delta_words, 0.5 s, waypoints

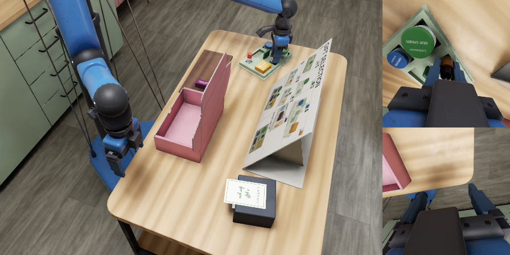R -187 714 484, 0 100 0, -37 0 -93, 94. L 335 840 1065, -1 100 0, 0 0 -100, 29. Base. Camera 880, -2 77 63, 100 2 0

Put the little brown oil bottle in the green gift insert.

R down 1 near 1 L down 2 tipaway 0 close 29 B500500500
